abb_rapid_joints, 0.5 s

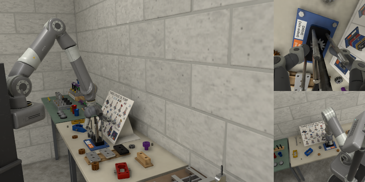R joints 5 37 -22 130 52 19 -62, 448 -177 88, 11 -3 -99, 93 -34 11, 44, tips 0 -35 175, 30 124 157, 0 33 178, -30 124 157. Torso joints 868. Base. Camera -707 -1123 645, 86 47 -21, 48 -88 -3
MoveAbsJ [5.3,36.7,-21.7,129.8,52.3,18.7,-62.3], vmax, fine, tool0;
g_MoveTo 44.0;
Set_thumb [0.0,-34.7,175.5];
Set_index [30.3,124.1,157.2];
Set_middle [0.0,32.7,178.0];
Set_ring [-30.3,124.2,157.1];
Set_torso [868.3];
Set_base [0.0,0.0,0.0];

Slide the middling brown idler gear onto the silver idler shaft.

MoveAbsJ [-11.3,31.8,-38.3,130.8,39.7,27.4,-43.8], vmax, fine, tool0;
g_MoveTo 47.7;
Set_thumb [0.0,-36.7,175.4];
Set_index [30.3,123.9,157.4];
Set_middle [0.0,34.7,178.0];
Set_ring [-30.3,124.5,156.7];
